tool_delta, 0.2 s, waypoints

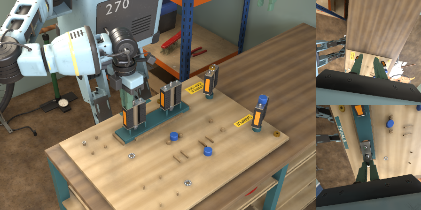R -95 776 948, 0 100 0, 67 0 -75, 9. L 347 585 1219, 0 100 0, 62 0 -78, 32. Base. Camera 1762, 0 64 77, 100 0 0

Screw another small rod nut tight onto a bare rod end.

R501501500500500558491 L500500500 B500500500
